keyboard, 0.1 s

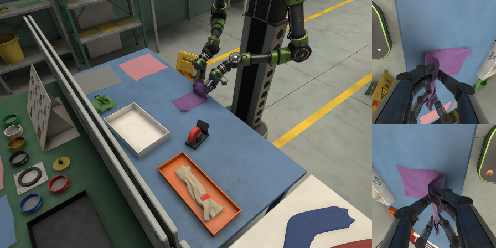R 40 871 1189, -21 86 -46, 71 46 53, 0, tips 0 -7 147, 12 9 148, -12 9 148. L 93 871 1119, -49 87 -8, -71 -45 -54, 0, tips 0 9 147, 12 -7 148, -12 -7 148. Base. Camera 944, -2 72 69, 100 3 0

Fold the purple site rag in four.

R> a4 r2 s3 i2 l2 L> a5 r2 s3 i2 l2
